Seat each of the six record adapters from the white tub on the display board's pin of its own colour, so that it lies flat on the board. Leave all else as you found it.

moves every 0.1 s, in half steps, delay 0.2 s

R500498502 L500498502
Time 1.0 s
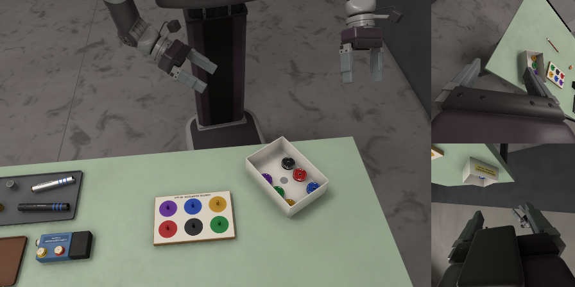C553 R491660424583545468524523594094e440566435 L589660416504569428412468464094e571557484

hold
Re501498504 Le498502502
R498496502e502498508 L498496502e495502507
Re503498512 Le494504510
Re504498516 Le492506512
Re504500518 Le492508512
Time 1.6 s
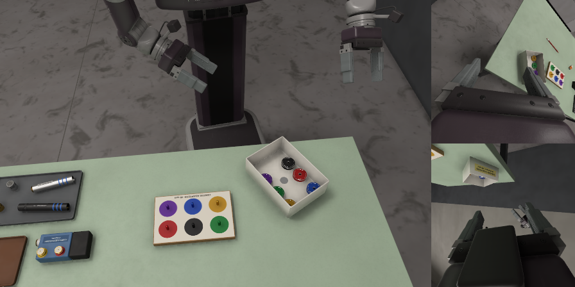C553 R491659424583545467524523594094e440565437 L589660417505569428412468464094e570558485

Re504500518 Le494508510
Re504500516 Le494506510
Re503502514 Le495506507
Re503502512 Le495506507
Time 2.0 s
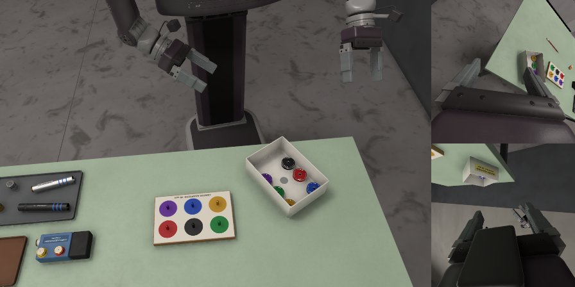C553 R491659424583545467524523594094e441565440 L589660417505569428412468464094e568559488

R500498500e502502510 Le497506507
Re502502508 Le497504505
Re501502506 Le498504502
Re501502506 Le498502502
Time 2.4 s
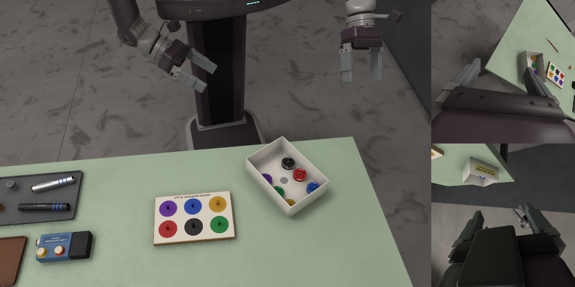C553 R491659424583545468524523594094e441565443 L589660416505569428412468464094e567560489

Re499502506 Le498502502
Re499502506 Le498504502
Re501502504 Le498504502
Re500502502 Le498502502
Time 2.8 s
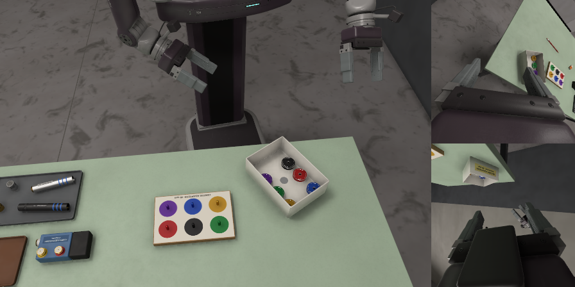C553 R491659424583545467524523594094e442565444 L589660416505569428412469464094e567561490

Re500502502 Le500502500
Re500502502 Le500502500
Re500502502 Le500502500
Re500502502 Le500502500
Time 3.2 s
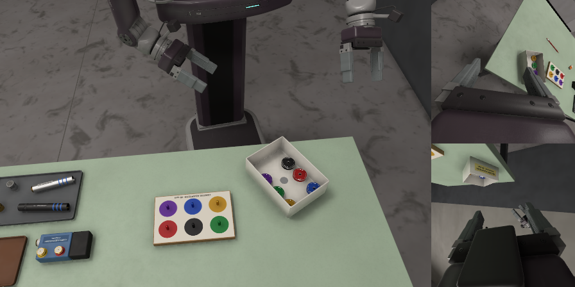C553 R491659424583545468524523594094e442565445 L589660416505569428412468464094e567561490

Re500502502 Le500502500
Re500502502 Le500502500
Re500502502 Le500502500
Re500502502 Le500502500
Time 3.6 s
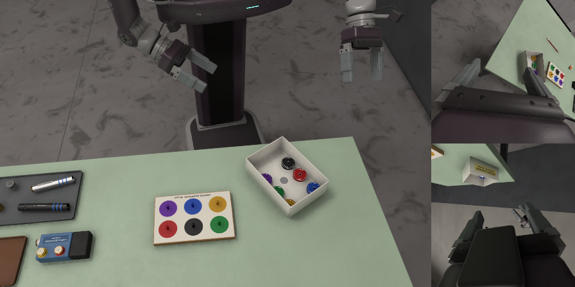C553 R491659424583545468524523594094e442565445 L589660416505569428412468464094e567561490

Re500502502 Le500502500
Re500502502 Le500502500
Re500502502 Le500502500
Re502502510
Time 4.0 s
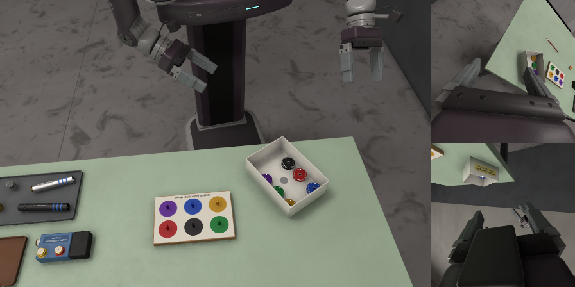C553 R491659424583545468524523594094e442565446 L589660416505569428412468464094e566562491

R498500502e504502518
Re504502520
R500498502 L498498502
hold
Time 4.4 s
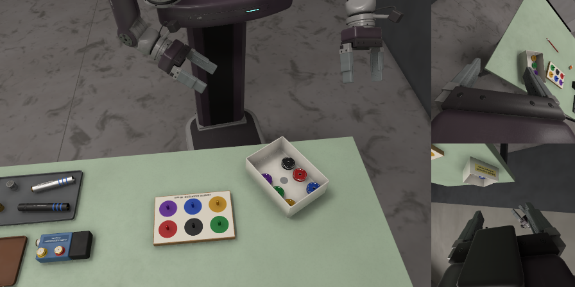C553 R491659424583545467524523594094e443565449 L589660416505569428412468464094e566563492

hold
hold
hold
hold
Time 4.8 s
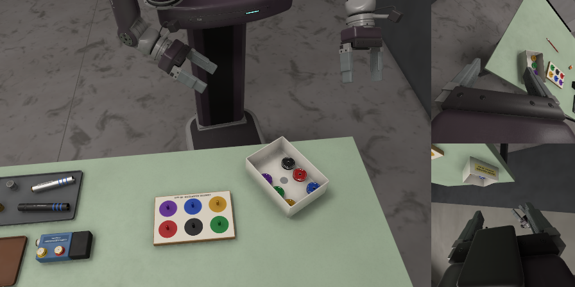C553 R491659424583545468524523594094e443565449 L589660416505569428412468464094e565563492

hold
hold
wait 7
Re498500490 Le500502500
hold
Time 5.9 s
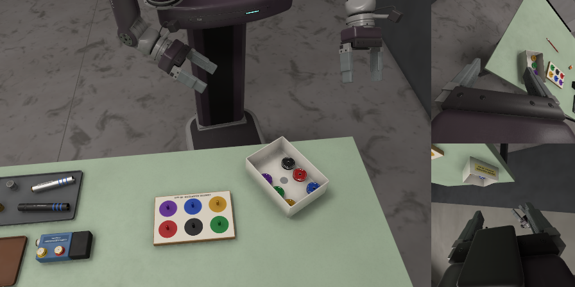C553 R491659424583545468524523594094e443565449 L589660416505569428412468464094e565563492

hold
R505504495494496508460
R513510485483490516460
R522518470471480525460
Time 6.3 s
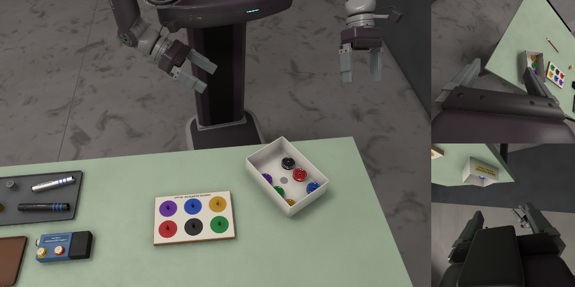C553 R491660423583546468523525594073e443565448 L589660416505569428412469464094e565563492

R530524460463474535460
R535526455457472538460
R537522455455470539479
R537520455456470541500
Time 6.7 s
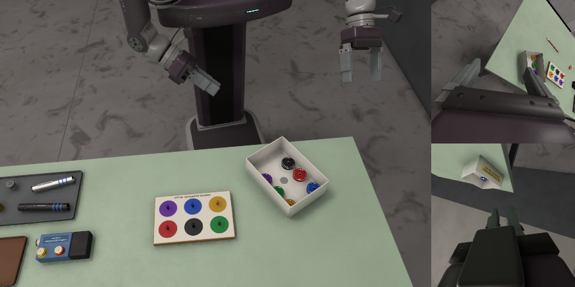C553 R498665415576556469498551586012e453565446 L589660416505569428412469464094e565563492

R540518452456470541500
R542516451458468540500
R545512453458468540500
R547512453458468540500
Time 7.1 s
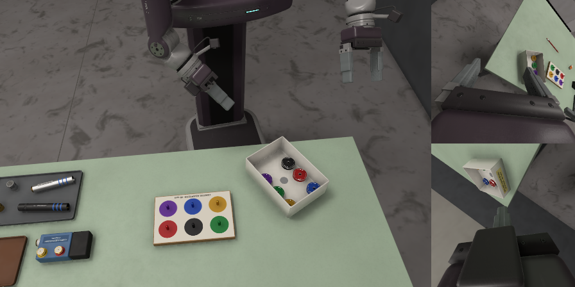C553 R507669405566567466462569561000e464566446 L589660417505569428412469464094e565563492

R547510454460468542500
R548508458460466542500
R548506460463466543500
R549508462465464545500
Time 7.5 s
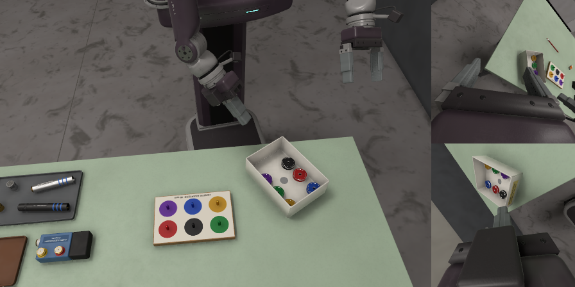C553 R517672394554574459430566527000e475568447 L589660416505569428412469464094e565563492

R550508466469464544500
R549508471471462545500
R546510475476462547500
R537510483484466538500
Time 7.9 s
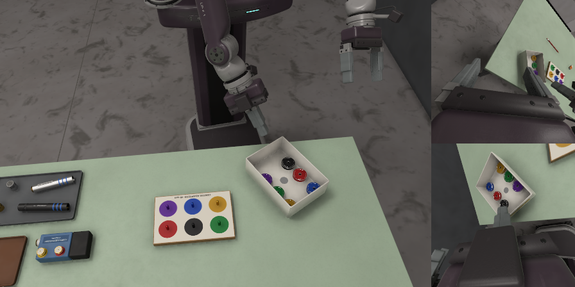C553 R529674387541579454409541491000e485573449 L589660416505569428412469464094e565563492

R526508490493472530500
R521508491494476526500
R519512494495474524500
R522512497499470523500e521524493 Le502500498
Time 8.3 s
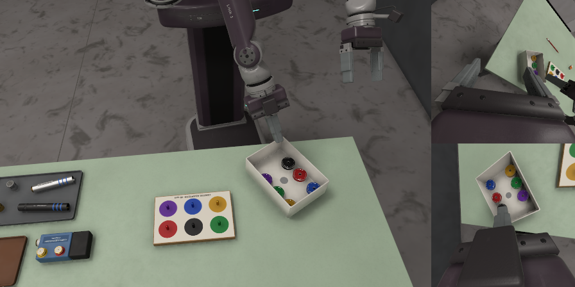C553 R536677384530584455407516468000e493576447 L589660416505569428412468464094e565563492

R524512497503468524500e516532496
R519514504508472519500
R515504503504478509500
R504504501501488504500
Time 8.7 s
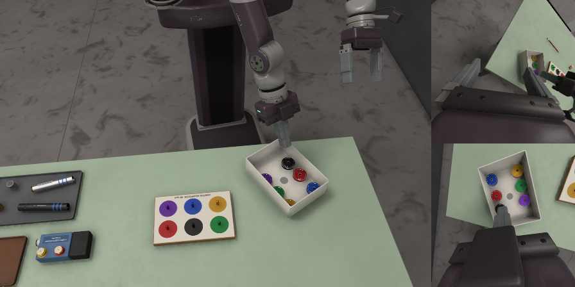C553 R541680383525589462414502449000e497581446 L589660416505569428412468464094e565563493

hold
hold
hold
hold
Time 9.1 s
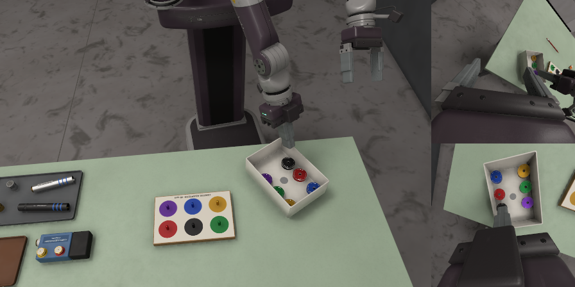C553 R542681383525590464417500444000e497582445 L589660416505569428412468464094e565563492

hold
R497496503
R495496503
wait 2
R498498502
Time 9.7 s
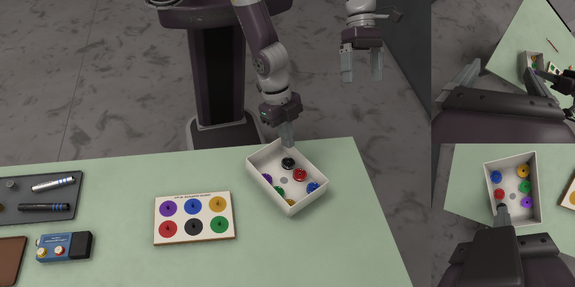C553 R541681384525590464417500444000e497581445 L589660416505569428412468464094e565563492

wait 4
R504516499
R510536498
R516564496
R514582497
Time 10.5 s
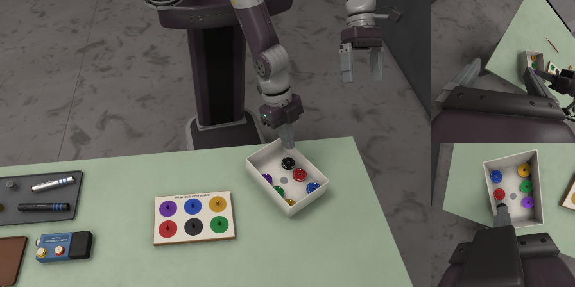C553 R542685383525590464417500444000e498585444 L589660417505569428412468464094e565563492

R506574499
R500548502498500500500
R498526502
R497514503
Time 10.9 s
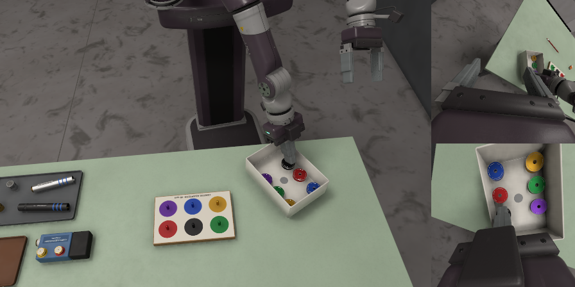C553 R545699382524590464417500444000e502597441 L589660416505569428412468464094e565563492

R496504501
R491504498
R484504491
R476504485
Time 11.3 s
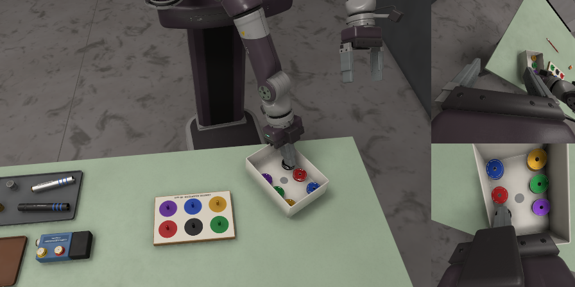C553 R545701382524590463417500444000e502598441 L589660417505569428412468464094e565563492

R473504481
R476504483
R484504491
R491504498
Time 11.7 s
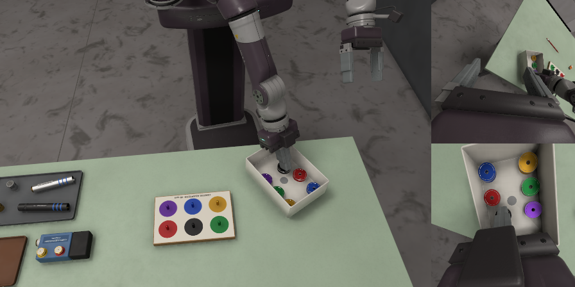C553 R540701378525590463417500444000e499599439 L589660417505569428412468464094e565563492

hold
hold
R498498502
R499492504502500500540
R501490504500500500540
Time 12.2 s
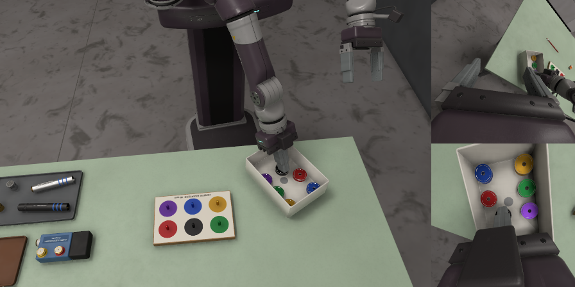C553 R540701378524590463417500444000e499599438 L589660417505569428412468464094e565563492

R498492502500500500540
R498496502500500500511
R498500502
R498510502
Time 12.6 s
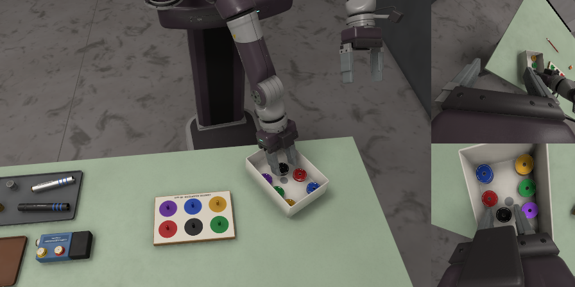C553 R540700378524590464417500444048e498598439 L589660416505569428412468464094e565563492

R498516502
R498512502
R498506502
R498500502
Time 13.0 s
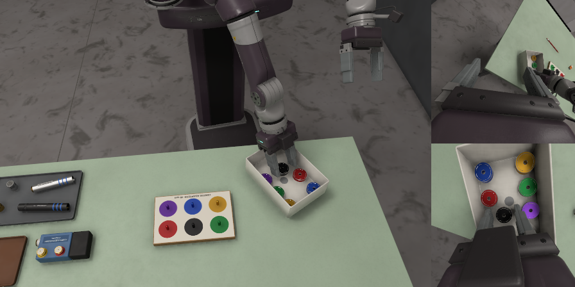C553 R540702378524590464417500444048e499600438 L589660416505569428412468464094e565563492

hold
R498496502500500500477
hold
R498498500
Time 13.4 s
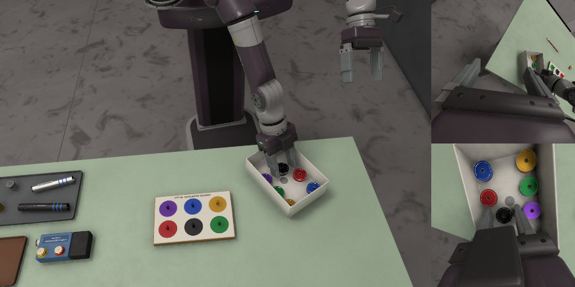C553 R540703378524590464417500444048e499600438 L589660416505569428412468464094e565563492

hold
hold
hold
R498480502
R496458501
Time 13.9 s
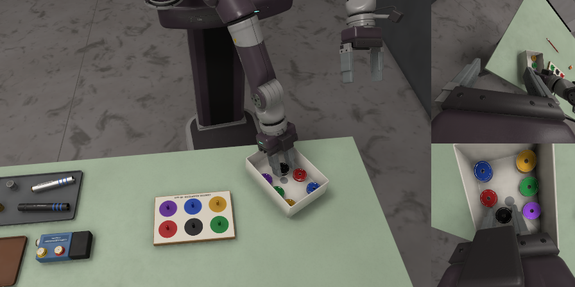C553 R540703378524590464417500444037e499600438 L589660416505569428412468464094e565563492

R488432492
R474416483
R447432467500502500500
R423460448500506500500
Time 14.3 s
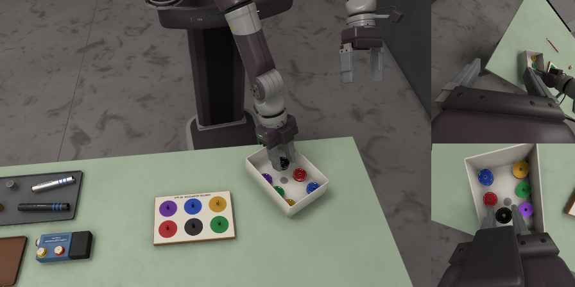C553 R538690377524590463417500444037e496591440 L589660416504569428412468464094e565563492

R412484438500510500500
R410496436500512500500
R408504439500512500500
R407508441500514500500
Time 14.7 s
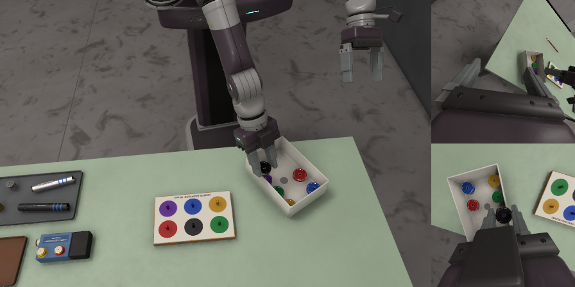C553 R521685364522590462414500449037e485589434 L589660416504569428412468464094e565563492

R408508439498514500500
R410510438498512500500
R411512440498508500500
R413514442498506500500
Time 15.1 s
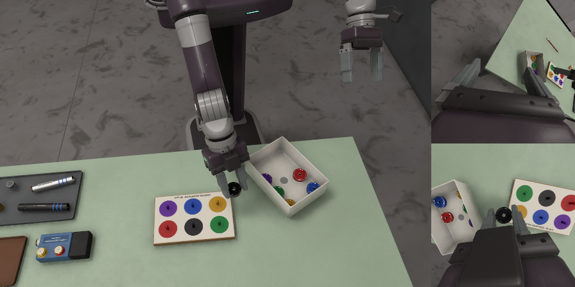C553 R501687350519590461409500458037e475597428 L589660417505569428412468464094e565563493

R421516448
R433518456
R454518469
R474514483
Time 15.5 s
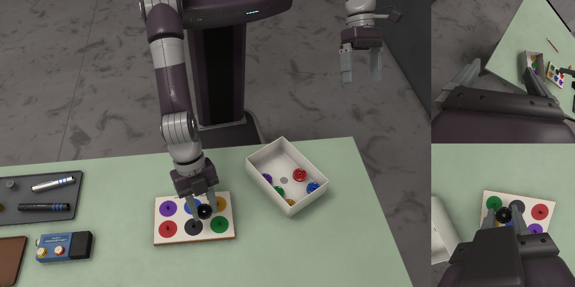C553 R484691338518590461408500460037e465610424 L589660416505569428412468464094e565563493

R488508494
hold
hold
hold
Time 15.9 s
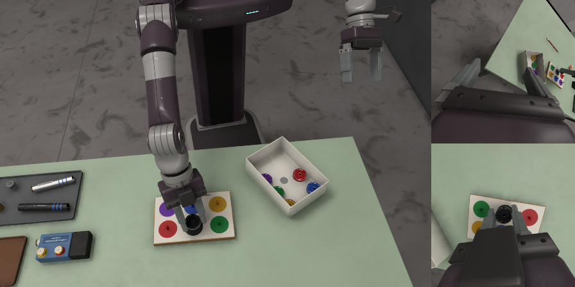C553 R481694336517590460408500460037e463616423 L589660416505569428412468464094e565563493

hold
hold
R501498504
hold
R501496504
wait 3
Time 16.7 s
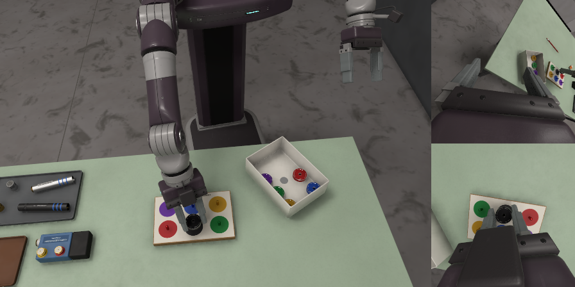C553 R481693336517590460408500460037e463616423 L589660416505569428412468464094e565563493

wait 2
R498500502500500500509
R497504503
R497506503
R498504502
R499502504
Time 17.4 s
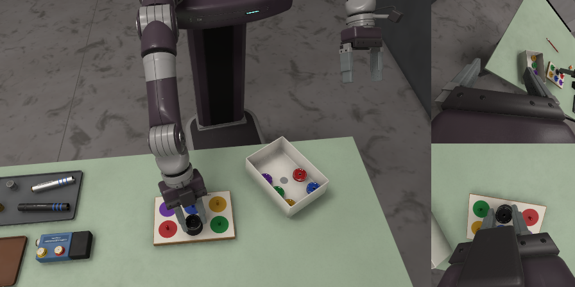C553 R481695336517590460408500460037e463617423 L589660416505569428412468464094e565563493

R499502504
R499504504
R499508504
R499510504
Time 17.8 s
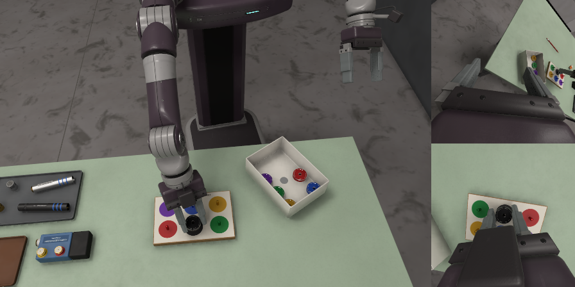C553 R480696336517590460408500460038e463618423 L589660416505569428412468464094e565563493

R499510504
R499508504
R499508504
R499508504
